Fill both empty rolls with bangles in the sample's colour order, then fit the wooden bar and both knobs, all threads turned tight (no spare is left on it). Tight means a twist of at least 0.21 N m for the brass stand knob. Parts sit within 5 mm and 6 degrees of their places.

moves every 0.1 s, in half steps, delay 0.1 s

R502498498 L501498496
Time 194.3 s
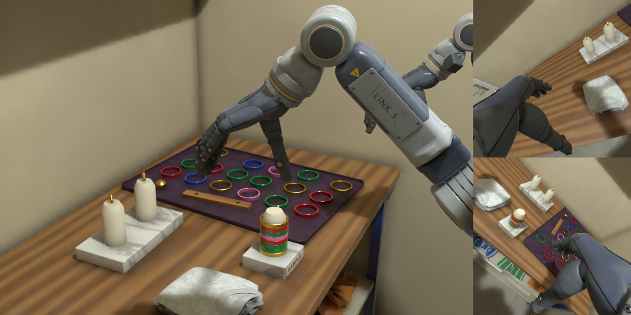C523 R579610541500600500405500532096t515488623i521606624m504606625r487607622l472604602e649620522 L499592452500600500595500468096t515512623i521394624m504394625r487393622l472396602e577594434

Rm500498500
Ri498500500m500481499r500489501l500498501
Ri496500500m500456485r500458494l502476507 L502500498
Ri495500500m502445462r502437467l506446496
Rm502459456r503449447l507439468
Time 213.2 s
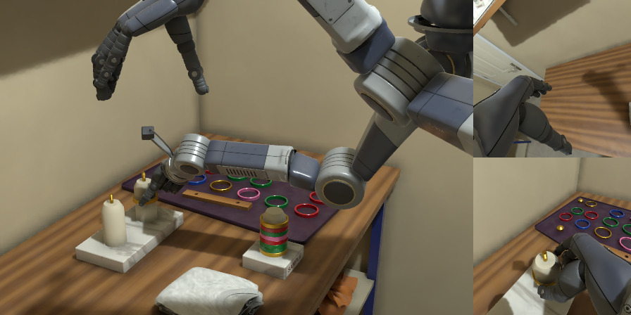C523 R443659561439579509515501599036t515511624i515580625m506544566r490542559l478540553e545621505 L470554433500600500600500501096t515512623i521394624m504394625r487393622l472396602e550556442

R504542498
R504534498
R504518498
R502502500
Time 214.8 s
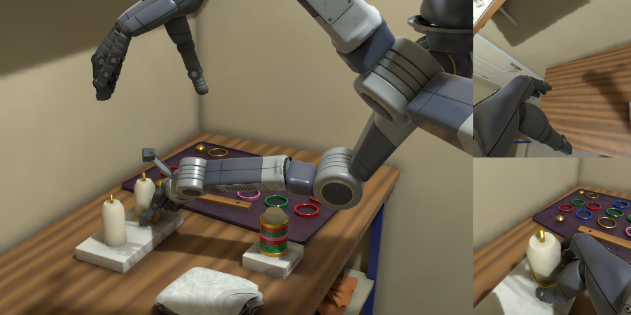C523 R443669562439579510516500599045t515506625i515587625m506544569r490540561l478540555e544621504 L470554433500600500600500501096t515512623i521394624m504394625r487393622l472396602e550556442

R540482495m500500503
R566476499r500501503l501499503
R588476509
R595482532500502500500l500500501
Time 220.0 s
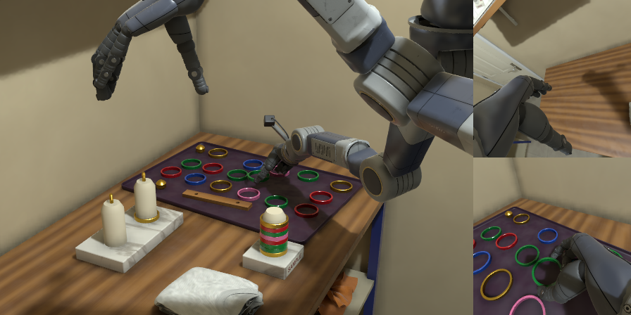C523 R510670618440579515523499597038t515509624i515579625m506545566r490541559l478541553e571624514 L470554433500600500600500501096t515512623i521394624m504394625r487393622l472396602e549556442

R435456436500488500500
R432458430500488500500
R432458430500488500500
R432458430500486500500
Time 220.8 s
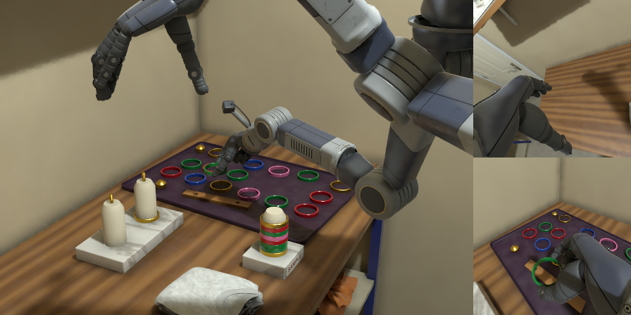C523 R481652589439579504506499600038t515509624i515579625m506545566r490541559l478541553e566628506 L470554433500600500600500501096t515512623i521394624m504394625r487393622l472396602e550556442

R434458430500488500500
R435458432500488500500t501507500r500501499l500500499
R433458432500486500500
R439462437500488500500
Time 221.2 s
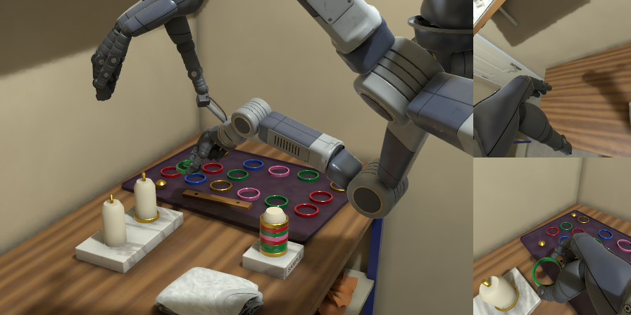C523 R466643574439579498497500600038t515509624i515579625m506545566r490541559l478541553e562627506 L470554433500600500600500501096t515512623i521394624m504394625r487393622l472396602e550556442

R451468446500490500500
R472480467
hold
hold
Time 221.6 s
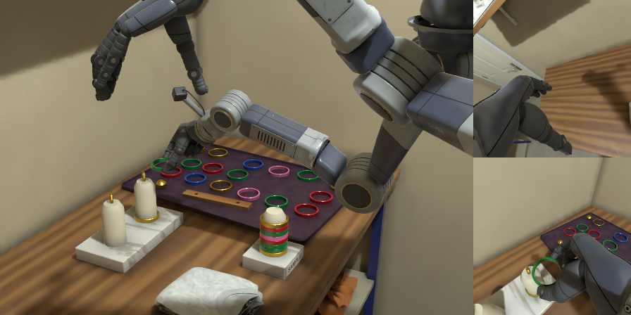C523 R454637563439579494490499599037t516510625i515579625m506545566r490542558l478541553e556624508 L469554433500600500600500501096t515512623i521394624m504394625r487393622l472396602e550556442

hold
hold
R473502495
R447508493
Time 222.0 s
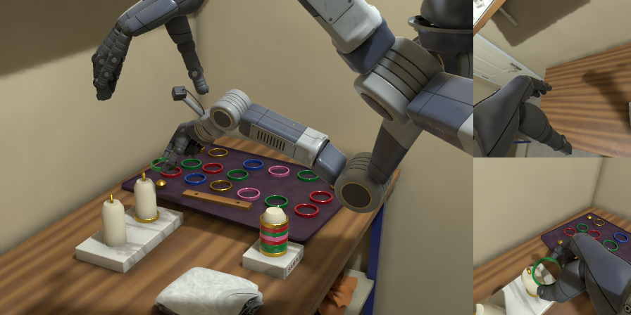C523 R455637563439579494490500599037t516510625i515579625m506545566r490542558l478541553e556624508 L470554433500600500600500501096t515512623i521394624m504394625r487393622l472396602e550556442

R447520493
R463534495
R479542497500500502500e492494503
R494542499
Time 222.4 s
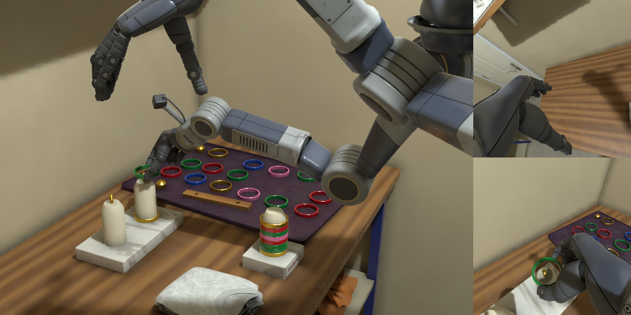C523 R444642562439579494490500599037t516510625i515579625m506545566r490542558l478541553e549621509 L469554433500600500600500501096t515512623i521394624m504394625r487393622l472396602e550556442

R504542498
R503544496
R502544498
R502544498
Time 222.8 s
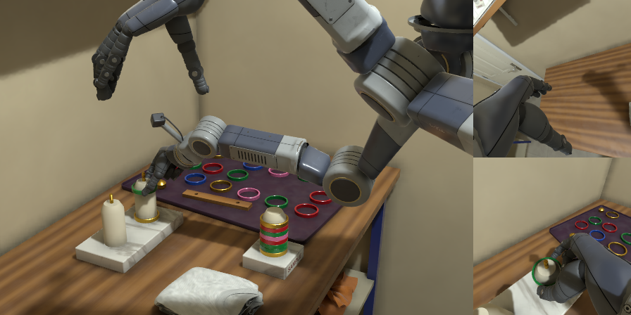C523 R443652562439579494490500599037t516510625i515579625m506545566r490542558l478541553e550622509 L470554433500600500600500501096t515512623i521394624m504394625r487393622l472396602e550556442

R502544498
R504542499
R504538499
R504532498
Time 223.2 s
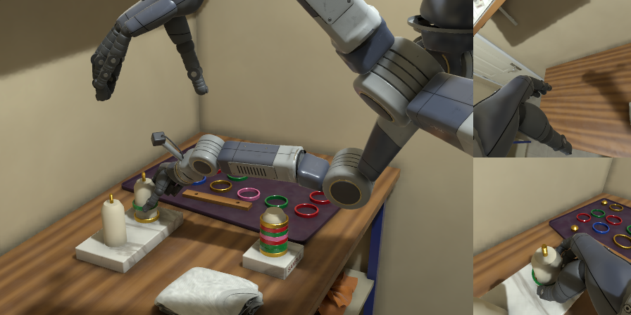C523 R443663562439579494490500599037t516510625i515579625m506545566r490542558l478541553e550622507 L469554433500600500600500501096t515512623i521394624m504394625r487393622l472396602e550556442

R501516496500498500500
hold
hold
Rt500505500i500495500
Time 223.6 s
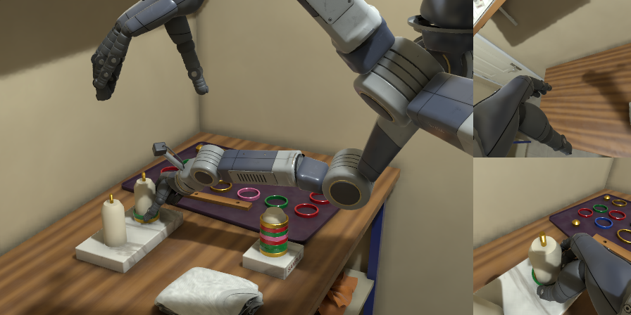C523 R443667562439579493489500599038t516509625i515580625m506545566r490542558l478541553e550622507 L470554433500600500600500501096t515512623i521394624m504394625r487393622l472396602e550556442

Rt500502500i500498500
Rt500499500i500501500
Rt500498500i500502500
Rt500497500i500503500
Rt500496500i500504500
Rt500497500i500505500m500500502r500499502l500500501
Rt499500500m500499505r500500503
R506496499m500499505r500500504l501498503
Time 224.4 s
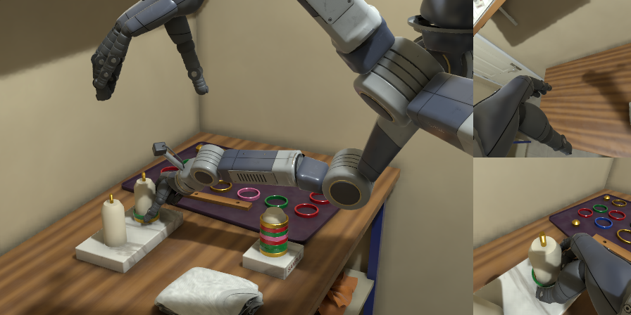C523 R443667562439579493489500599045t516505625i514586625m506545567r490541559l478541553e550622507 L470554433500600500600500501096t515512623i521394624m504394625r487393622l472396602e550556442

R518486500m500499505r500500504l501498503
R533470502m500500504r500500502l501498503
R551448505500502502500r500500502l500500502
R566436508500504500500r500500502l500500502e545518492
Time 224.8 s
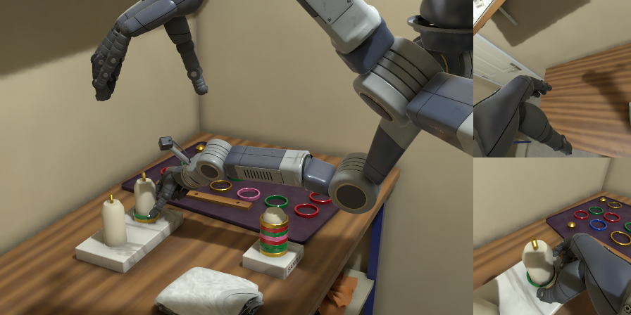C523 R447663563439579493489500599044t515506625i514587625m506544573r490542563l479538557e553624506 L469554433500600500600500501096t515512623i521394624m504394625r487393622l472396602e550556442

R581444520500506500500e547518490
R593464532500508500500r500499501l500500502e548518482
R598490542500510500500r500499501
R597506546500510500500
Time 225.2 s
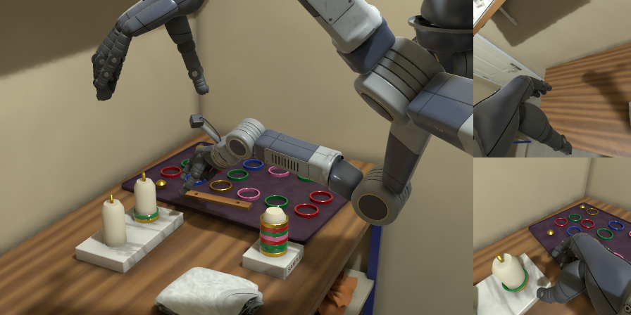C523 R466653568438579497495500600044t515506625i514587625m506544574r490541565l478539559e564628502 L470554433500600500600500501096t515512623i521394624m504394625r487393622l472396602e550556442

R598512544500508500500
R602512541500508500500
R605512535500510500500
R607512528500510500500
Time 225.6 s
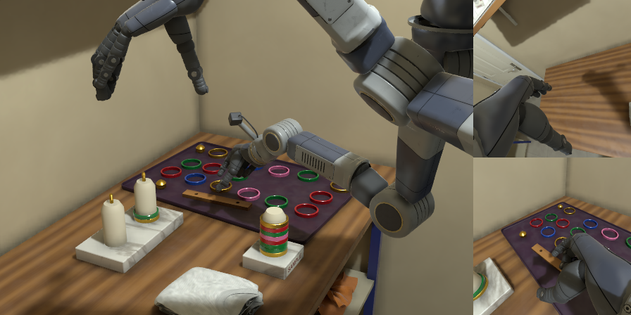C523 R488656578438579501502500600044t515506625i514587625m506544574r490540566l478539559e572632496 L469554433500600500600500501096t515512623i521394624m504394625r487393622l472396602e550556442

R606514523500510500500
R607514518500510500500
R609514516500510500500
R609514514500510500500
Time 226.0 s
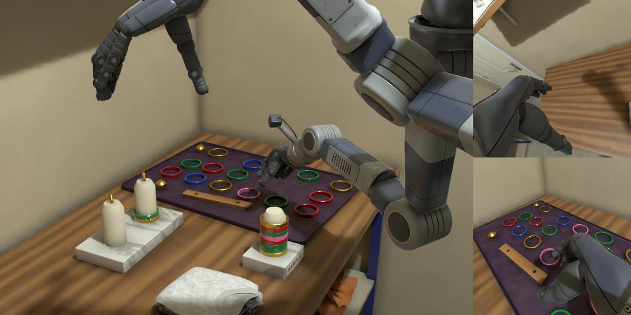C523 R511659584438579506509500600044t515506625i514587625m506544574r490540566l478539559e577633487 L470554433500600500600500501096t515512623i521394624m504394625r487393622l472396602e550556442

R598510509500508500500
R583508505500506500500
R551506503500504500500
hold
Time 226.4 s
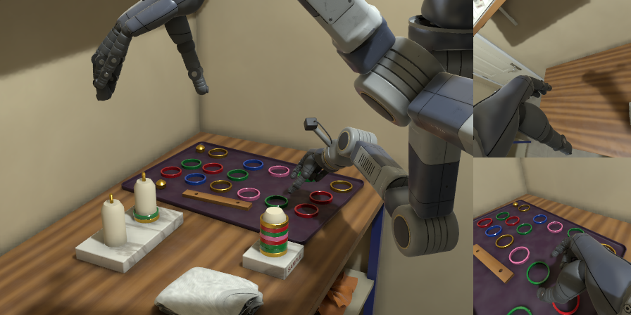C523 R531662586439578509515500599044t515506625i514587625m506544574r490540566l478539559e578634480 L470554433500600500600500501096t515512623i521394624m504394625r487393622l472396602e549556442

R502500498
hold
R498502498
R481522507
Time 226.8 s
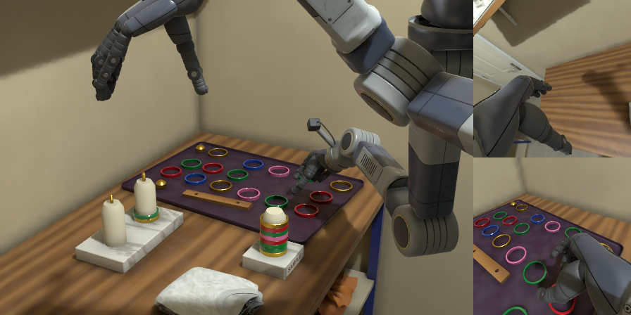C523 R532662586439579509515500599044t515506625i514587625m506544574r490540566l478539559e578634480 L469554433500600500600500501096t515512623i521394624m504394625r487393622l472396602e549556442

R462544515
R460550517
R466546515
R477536507
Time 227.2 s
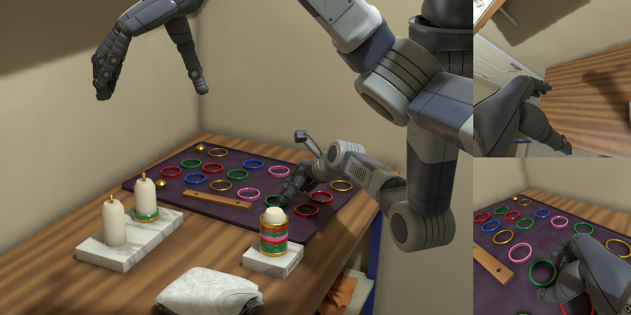C523 R524672590439579509515500599044t515506625i514587625m506544574r490540566l478539559e577634484 L470554433500600500600500501096t515512623i521394624m504394625r487393622l472396602e549556442

R488526500
R498512498
hold
hold
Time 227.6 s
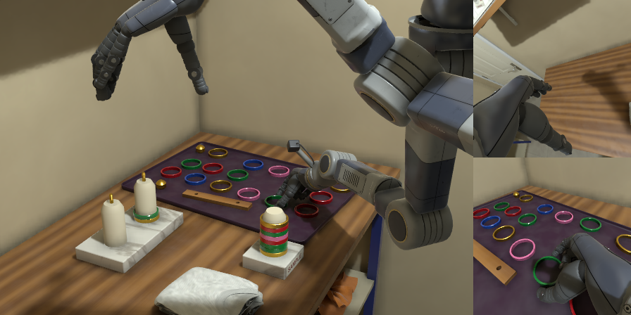C523 R521677590439579509515500599044t515506625i515587625m506544574r490540566l478539559e577633486 L470554433500600500600500501096t515512623i521394624m504394625r487393622l472396602e549556442

Rt500503500i501495500
Rt500511500i501488500
hold
Rt499510500i500495500
Rt499501500
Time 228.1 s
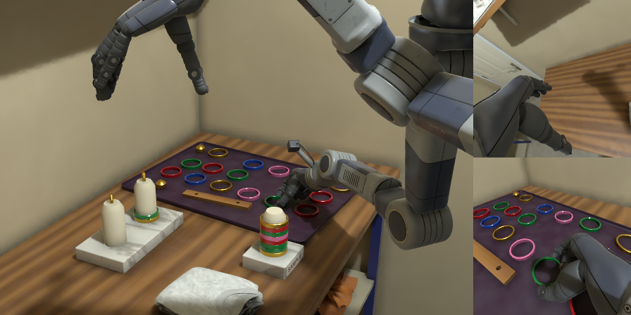C523 R521677590439579509515500599036t516511625i515581626m506544574r490540566l478539559e577633486 L470554433500600500600500501096t515512623i521394624m504394625r487393622l472396602e549556442

Rt499504499i500493499m500500497r500500497l501501498
hold
Rt500506499m500500497r500500497l501501497
Rt500507500i500493500m500500497r500500497
Rt500508500m500500497l500500498
Rm500500497r500500497l500500498
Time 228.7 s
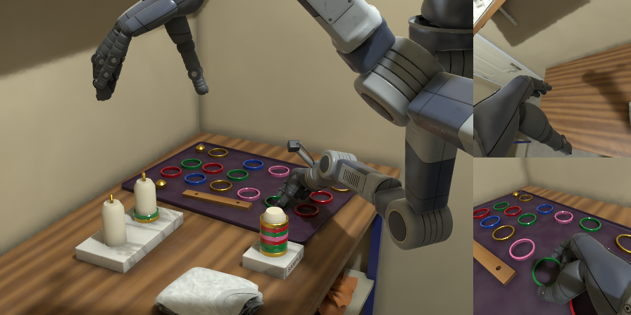C523 R521677590439579509515500599037t515510624i515579625m506544570r490541561l479540556e577633486 L470554433500600500600500501096t515512623i521394624m504394625r487393622l472396602e549556442

hold
R502498498i501493499m500500497r500501498l500501498
R502496500
R500490500
R500484498
